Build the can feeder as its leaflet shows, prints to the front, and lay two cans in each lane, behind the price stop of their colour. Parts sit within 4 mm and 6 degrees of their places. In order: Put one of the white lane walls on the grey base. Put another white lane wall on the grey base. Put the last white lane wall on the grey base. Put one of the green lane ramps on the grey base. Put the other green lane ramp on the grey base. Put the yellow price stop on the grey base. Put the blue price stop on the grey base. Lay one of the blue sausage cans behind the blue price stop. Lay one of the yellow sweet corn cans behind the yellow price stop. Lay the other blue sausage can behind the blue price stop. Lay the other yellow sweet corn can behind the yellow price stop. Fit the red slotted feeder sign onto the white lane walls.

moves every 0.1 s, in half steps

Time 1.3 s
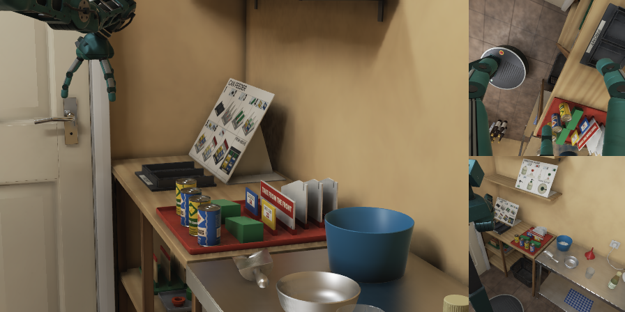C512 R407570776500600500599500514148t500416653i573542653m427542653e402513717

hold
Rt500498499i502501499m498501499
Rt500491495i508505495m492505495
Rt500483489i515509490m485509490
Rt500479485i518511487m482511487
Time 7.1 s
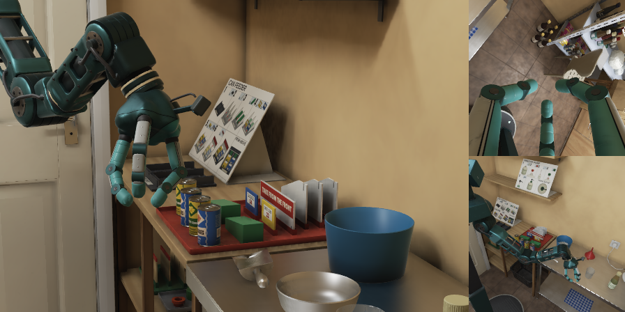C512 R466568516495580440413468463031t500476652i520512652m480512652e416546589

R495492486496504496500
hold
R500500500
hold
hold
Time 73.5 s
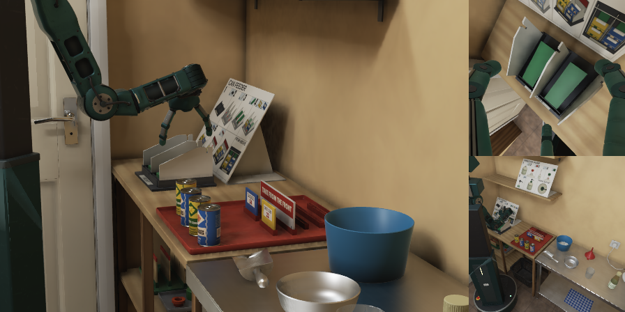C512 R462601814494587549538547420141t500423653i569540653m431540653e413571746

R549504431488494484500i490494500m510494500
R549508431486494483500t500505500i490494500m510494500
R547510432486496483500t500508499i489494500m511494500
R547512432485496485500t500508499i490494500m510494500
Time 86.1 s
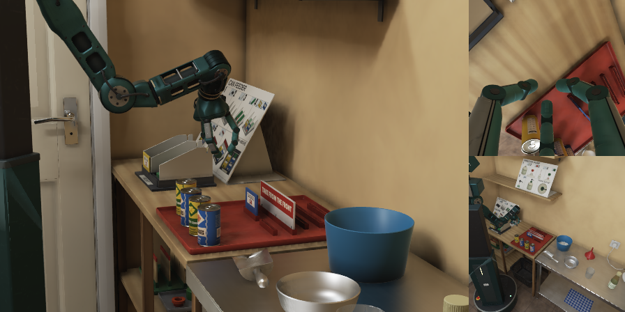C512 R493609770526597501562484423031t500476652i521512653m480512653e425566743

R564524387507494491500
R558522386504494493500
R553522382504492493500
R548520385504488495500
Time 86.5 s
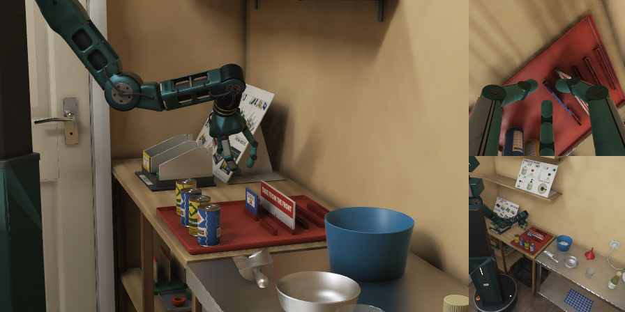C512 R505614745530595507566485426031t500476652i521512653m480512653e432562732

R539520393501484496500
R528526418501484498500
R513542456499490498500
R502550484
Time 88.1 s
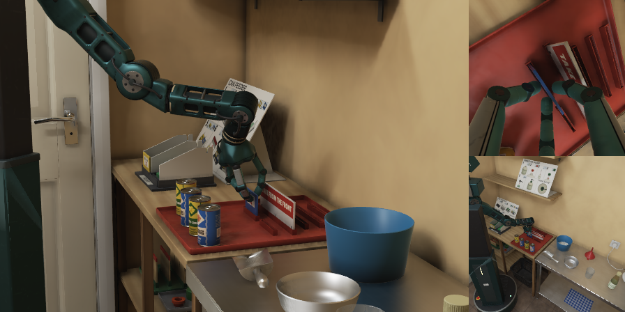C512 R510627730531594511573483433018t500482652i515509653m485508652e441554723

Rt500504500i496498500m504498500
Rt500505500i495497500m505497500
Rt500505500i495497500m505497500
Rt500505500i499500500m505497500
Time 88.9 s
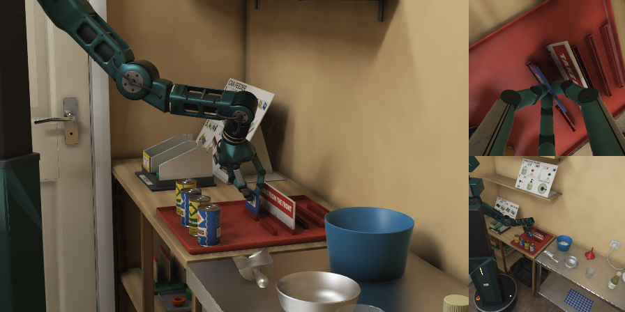C512 R510627730531594511573483433005t500493653i514508654m492504654e441554723

Rt500507495i486492492m512493491
Rt500511492i480488488m518490487
R502496501
R502476501
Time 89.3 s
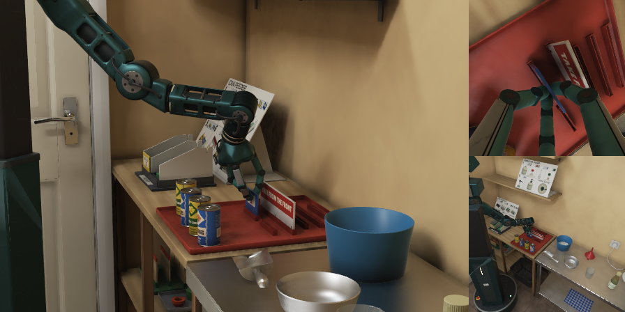C512 R509626730531595510573484433002t500495650i512507653m493504653e441554723

R502456507500500500500t500509495
R496446528501506502500
R485450552502512507500
R467466580501518511500t500508496i484491491m515491490
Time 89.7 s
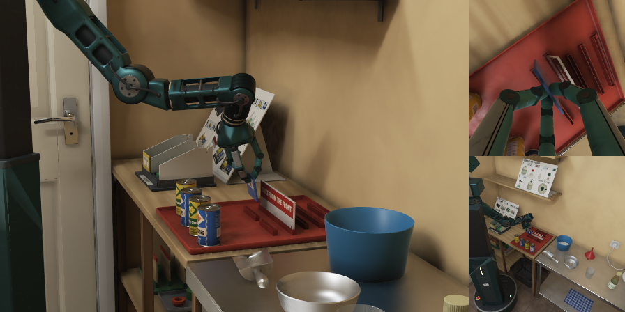C512 R508616738528595509569486429000t500494651i511506653m493504653e438557726

R447482599501522513500t500510494i483490489m517490488
R427494602501522513500
R413500592500520515500
R403504578498518516500t500510495
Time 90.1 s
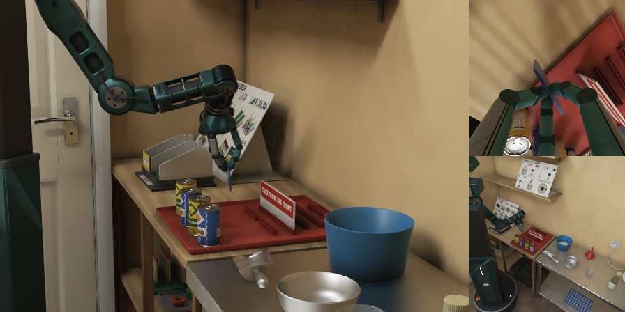C512 R492615759520598505558492419000t500494651i511506652m494504653e427566735

R395504568496516515500
R390504558496514515500
R387502553496512513500
R386498550494508513500
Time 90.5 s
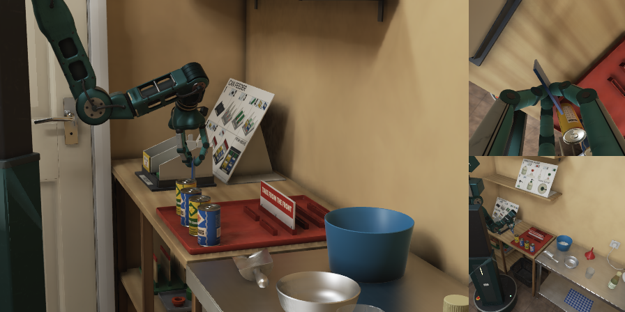C512 R468615771510599499550494414000t500494651i511506652m494504653e411573739

R386496550496502513500
R391494554499496512500
R397492562501488513500
R413494579501476513500
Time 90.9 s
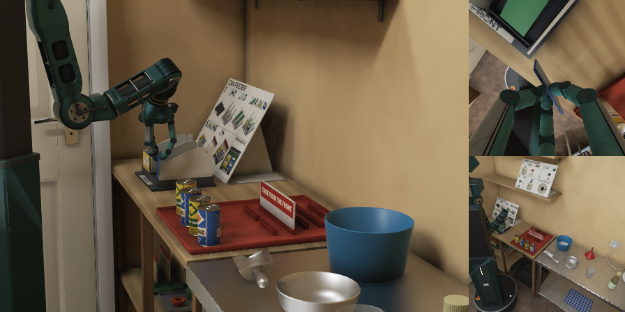C512 R444614784502600498555497417000t500494651i511506652m494504653e399576740

R431496595501466511500
R459502599503464505500
R482508591506466502500
R502516565504476499500
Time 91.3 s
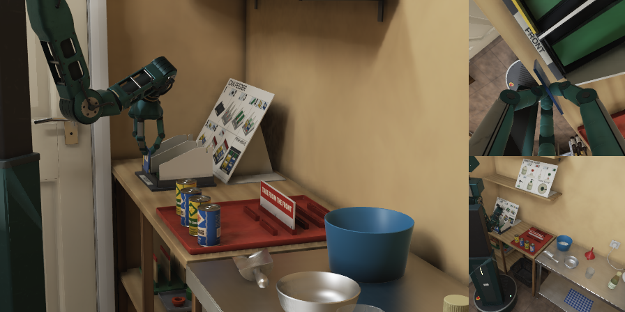C512 R437615803499600499574500433000t500494651i511506652m494504653e402574748

R514520539502488499500
R512514516502496499500
Rt500508495i485491491m514492490
Rt500507496i487492492m513493491
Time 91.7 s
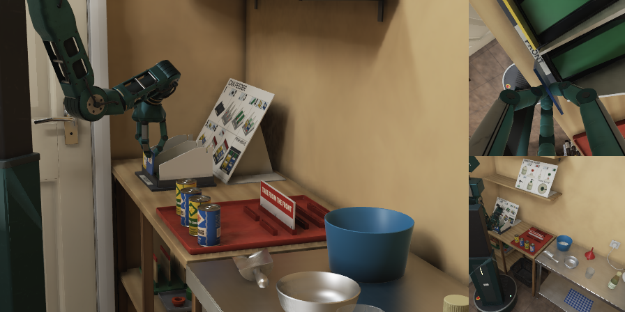C512 R438617807500600500576500435000t500494651i511506652m493504652e404573752

Rt500506497i488493493m512493493
R500500500502498499500
R504504501504496493500
R508506502507496490500m512493492
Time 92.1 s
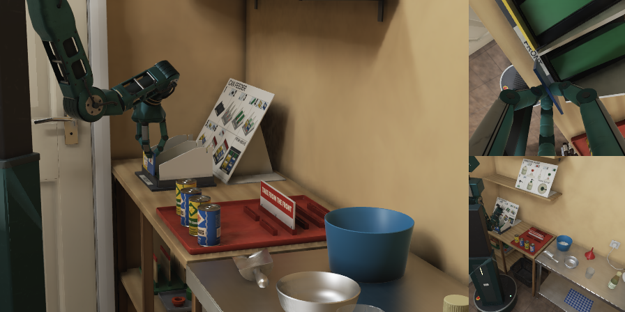C512 R439618807502600502577499436001t500494651i511506653m493504653e403573751

R510508503508496488500
R510506501508496488500
R506504502505496491500
R502502501
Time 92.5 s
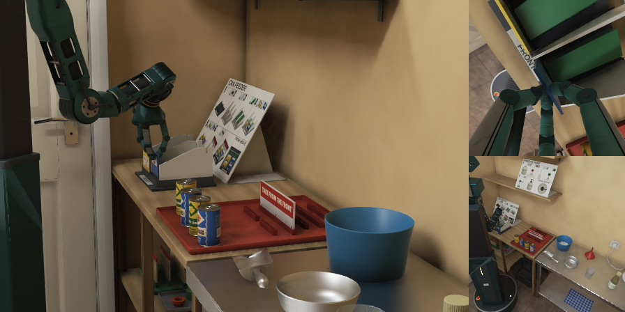C512 R441619807510599507579496438001t500494651i511506653m493504653e401574749

hold
hold
R498506499499502502500
R498514499
R500518500
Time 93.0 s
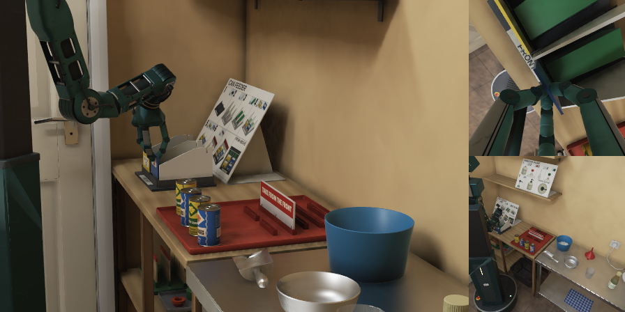C512 R441620807510599506578496438001t500494651i511506653m493504653e401574749

R500516500
R500510500
hold
hold
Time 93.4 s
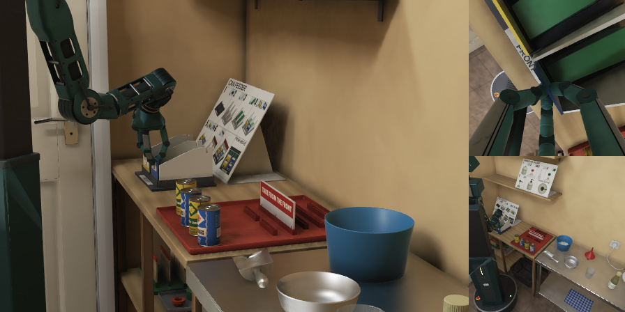C512 R441623807510599506578496438001t500494651i511506653m493504653e401574749

hold
R500510500
R500518500t500505497i490494495m509495494
R500516500t500502499i497498498m503498498
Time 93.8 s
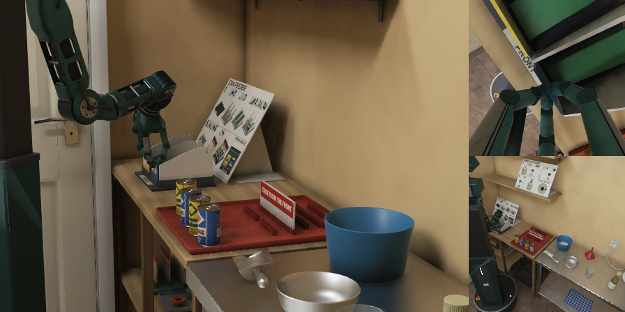C512 R441625807510599506578496438001t500494651i511506653m493504653e401574748

Rt500499500i501500500m499500500
R500502500t500498500
Rt500498500i501501500m499501500
Rt500498500i501501500m498501500
Rt500494500i504503499m494503499
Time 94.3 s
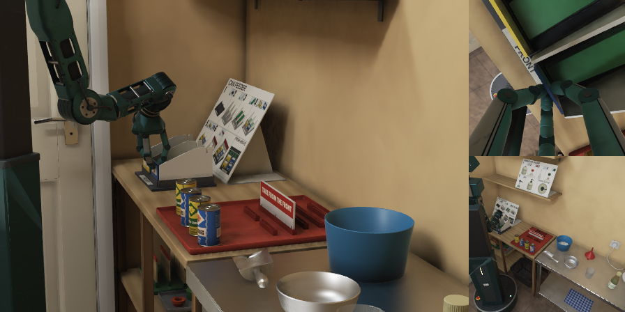C512 R441626807510599506578496438006t500492651i513508653m491505653e401574748

Rt500491500i506504499m491505499
Rt500492501i505503500m493504500
Rt500495501i501501500
R500486500i499499500
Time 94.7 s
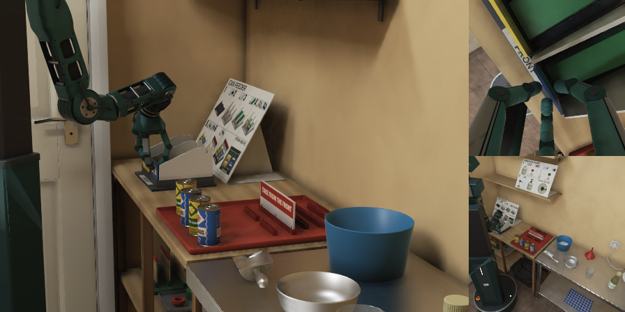C512 R441626807510599506578496438022t500482652i518511652m484509652e401574748

R500462500
R508446486500506500500t500493500i504502500m495503500
R522444459499516502500t500488500i509505500m490506500
R537454429497526503500t500484500i513508500m486508500
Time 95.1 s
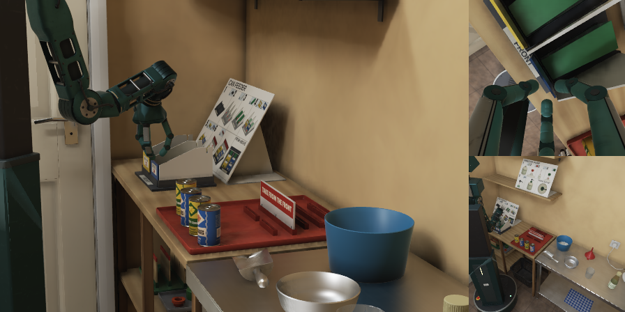C512 R442617805510599506576496435028t500478652i519511652m481511653e401574747

R550468406494536505500t500483500i515509500m485509500
R557482396496544507500t500483500i516509500m484509500
R560490392496550507500
R562494393496552507500
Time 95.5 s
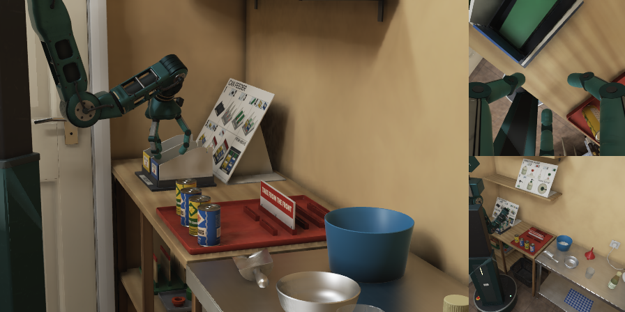C512 R454611782506600502551498414073t500455652i538522652m461522653e403575741

R562496393495552509500
R558494392495552509500
R555492389496552507500
R549490387496552505500
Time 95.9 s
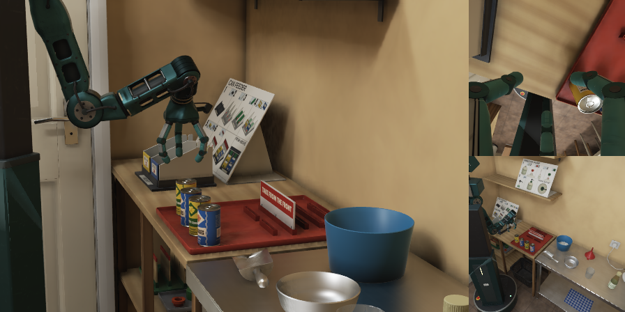C512 R466609758499600499515499401077t500453652i540523652m459524653e407574735

R544490384497550503500
R536496381498550499500
R530504382501550498500
R523512390501546496500
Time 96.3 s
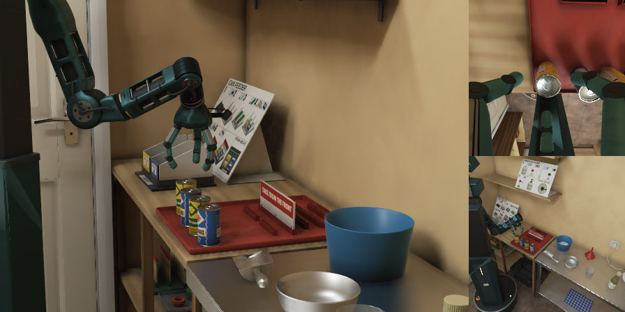C512 R474608733497600500478499403078t500453652i541523652m459524653e410573728

R516518402499538496500
R510526428499528496500
R504532457499518498500
R501526482498510499500
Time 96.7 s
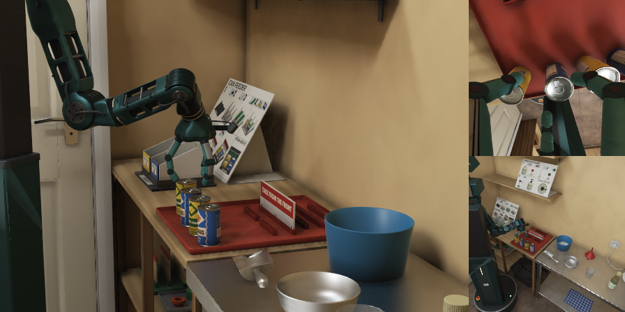C512 R476613718500600501458501409078t500453652i541523652m459524653e409573723

R500512494
hold
hold
hold
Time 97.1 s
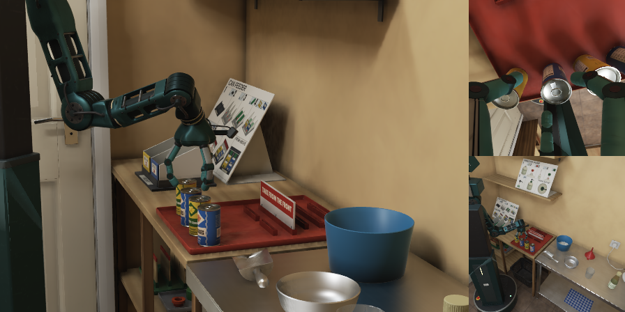C512 R476615716500600500455500411078t500453652i541523652m459524653e408573723

R499516502
R499530502
R498534501498498499500
R498528501
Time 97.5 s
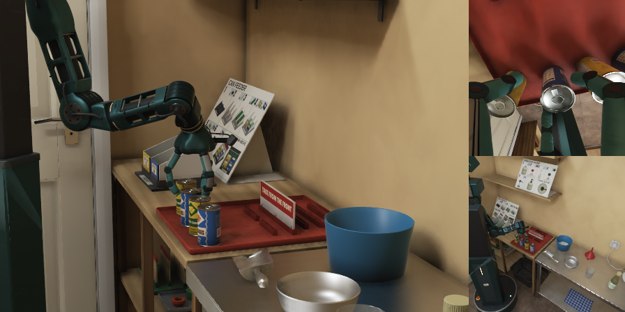C512 R476621717500600499456499410078t500453652i541523652m459524653e407574724

R498516501
R500506500
hold
R500500500t500503500i498499500m502499500
